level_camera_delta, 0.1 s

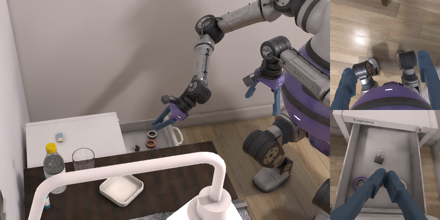R 26 1184 1274, -70 71 -13, -12 6 99, 0. L 367 963 1164, 0 100 0, -67 0 75, 100. Camera 1286, 3 65 76, 100 -5 0

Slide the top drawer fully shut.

R549500516498499498501 L500500500
